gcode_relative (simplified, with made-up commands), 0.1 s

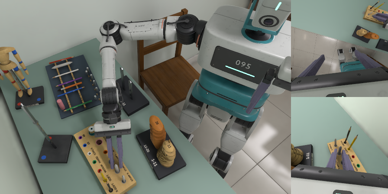R 563 -254 77, 57 42 -71, 59 -81 -1, 20. L 349 128 417, 0 0 -100, 0 -100 0, 128. Base. Camera 761 -12 884, -52 -31 -80, -51 86 0

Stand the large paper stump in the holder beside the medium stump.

T1 G91 G1 X-7.1 Y-11.0 Z7.3 A-0.2 B0.2 C-1.0 S20.2
